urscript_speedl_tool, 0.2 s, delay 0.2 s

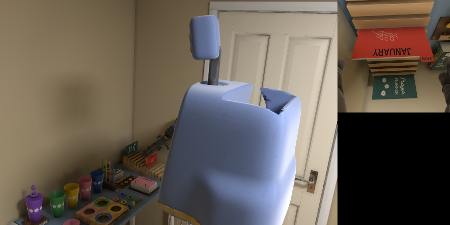R -76 869 2066, -55 78 30, -56 -7 -83, 152, tips 0 -95 175, 15 94 176, -15 93 176. Base. Camera 1034, 2 26 97, 100 -6 0

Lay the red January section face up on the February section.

speedl(in_tool([0.000, 0.001, -0.002, 0.00, 0.00, 0.00]), a=5)
rq_move(0)
set_thumb([0.000, 0.000, 0.000])
set_index([0.000, 0.000, 0.000])
set_middle([0.000, 0.000, 0.000])
set_base([0.000, 0.000, 0.00])
